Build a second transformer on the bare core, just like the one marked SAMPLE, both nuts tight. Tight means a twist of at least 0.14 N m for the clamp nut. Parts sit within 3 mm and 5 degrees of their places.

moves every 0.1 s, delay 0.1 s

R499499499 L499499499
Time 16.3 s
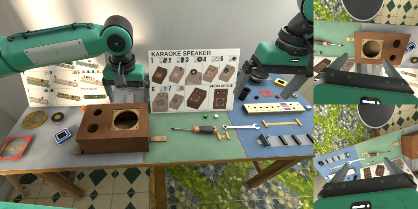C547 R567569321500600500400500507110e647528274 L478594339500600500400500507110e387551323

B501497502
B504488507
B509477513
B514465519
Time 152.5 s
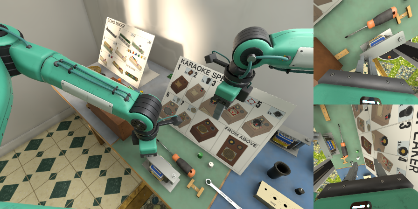C547 R552595328500600500569500573049e636529291 L494628309500600500507500400012e409544332

hold
hold
L499500499500494500510
L499500499500486500509e500499500
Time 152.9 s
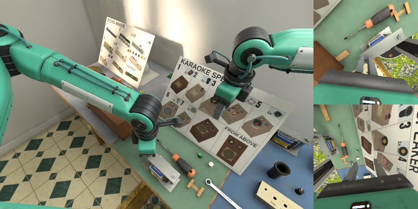C547 R552595328500600500569500573049e636529291 L494628309500600500504500400012e409544332

L500499499500469500500
L500499499500453500500
L500500499500444500500
L499500499500443500500e498503500
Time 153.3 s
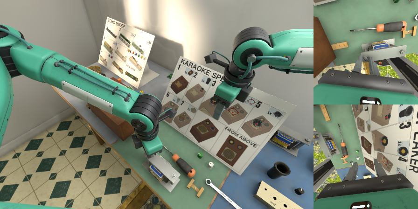C547 R552596328500600500569500573049e636529291 L494628309500600499554500416021e409545332

L499499499500444500500
L500499499500443500500
L500499499500443500500e499504500
L499499500500443500500
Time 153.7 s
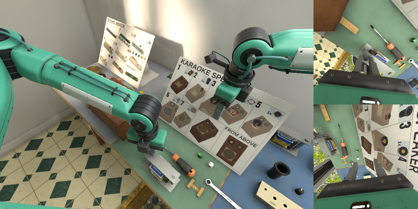C547 R552596328500600500569500573049e636529291 L494628309500600499599500483021e408547332

L499499499500444500500
L500500499500443500500e501504500
L500500499500443500500
L500499499500443500500
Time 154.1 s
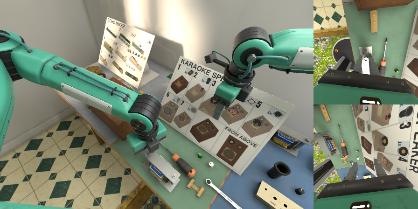C547 R552595328500600500569500573049e637529291 L494628309500600500579500562021e407548332

L499499499500444500500e499504500
L499499499500444500500
L499500499499443500500
L500500499499443500500e499505500
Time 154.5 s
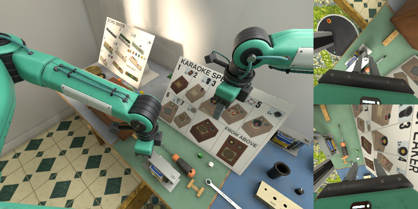C547 R552596328500600500569500573049e636529291 L494628309500600500508500600021e407549332

L500500499500443500500
L500499499500443500500
L499499499499443500500e499505499
L499499500500444500500
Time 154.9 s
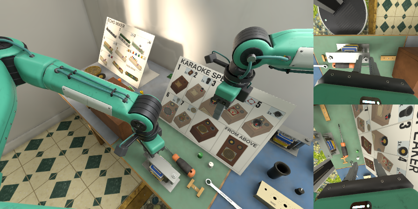C547 R552595328500600500569500573049e636529291 L494628309500600500439500579021e407552333

L499499499500444500500
L500499499500443500500
L499500499500443500500e498505500
L499500499500446500500
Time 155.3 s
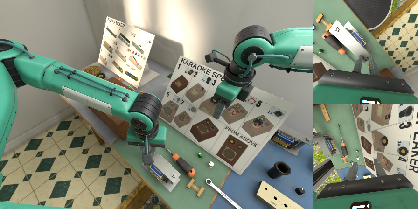C547 R552595328500600500569500573049e636529291 L494627309500600500400500499021e406553332

L500499499500459500500
L500499499500475500487
L500500499500493500500
L499501499500510499500
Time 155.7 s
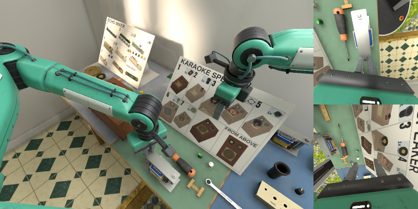C547 R552596328500600500569500573049e636529291 L494628309500600500414500450013e406556332

L499501499500531499500e501496499
L499501499500547500496
L499501499500555500500
L499501499500558500500
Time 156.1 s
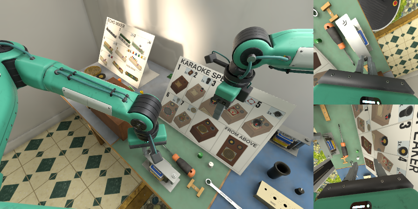C547 R552595328500600500569500573049e636529291 L494628309500600500400500496012e406554332

L499500499501559500500e503495500
L499500499501558500500
L499500499500557500500e501493500
L499500499500557500500
